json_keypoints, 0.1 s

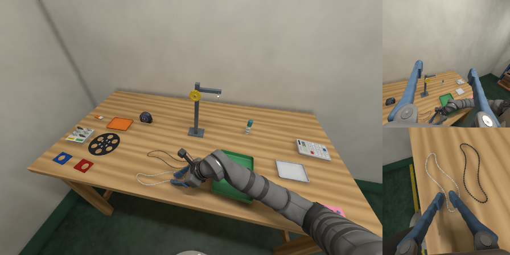R 420 40 27, 25 58 -77, 92 -40 0, 15. L 334 118 668, 66 -74 -7, -75 -67 2, 124. Camera 102 -5 631, 72 -5 -69, -6 -100 0
{"right": {"points": [389.2, -30.2, 119.5, 403.7, 46.6, 26.8, 435.7, 32.6, 26.7]}, "left": {"points": [254.2, 207.9, 676.5, 280.2, 70.5, 669.8, 387.5, 166.4, 666.4]}}

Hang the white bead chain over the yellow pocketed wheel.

{"right": {"points": [389.2, -30.1, 112.5, 403.7, 46.6, 19.8, 435.7, 32.6, 19.7]}}
